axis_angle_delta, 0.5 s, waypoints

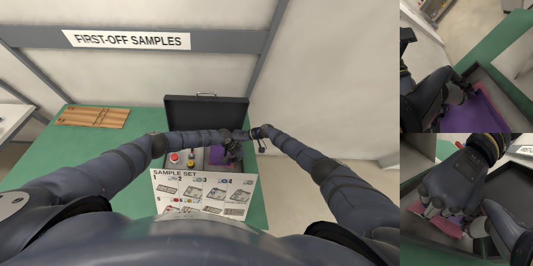R 525 -147 900, 2 21 -98, 7 98 21, 0, tips 15 38 125, 23 48 125, 6 48 125, -10 43 56, -22 42 51. L 430 -149 900, 0 11 -99, 7 99 11, 0, tips 12 -36 125, 25 -47 124, 7 -51 127, -10 -43 56, -22 -42 51. Base. Head 6 57. Camera 119 7 1639, 54 5 -84, 10 -100 0

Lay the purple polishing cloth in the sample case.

right position: 0.1 -0.2 -0.2; thumb: 0.4 2.9 -1.3; index: -0.4 -1.4 -0.7; middle: -0.2 -1.2 -0.8; ring: 0.0 0.0 0.0; little: 0.0 0.0 0.0
left position: 0.0 -0.3 -0.1; rotation: 0.57 -0.82 -0.07 0.5; thumb: 0.6 -3.3 -1.4; index: -0.6 1.0 -0.5; middle: -0.3 1.7 -1.0; ring: 0.0 0.0 0.0; little: 0.1 0.1 0.1
base: 0.0 0.0 0.0
head: 0.2 -0.1
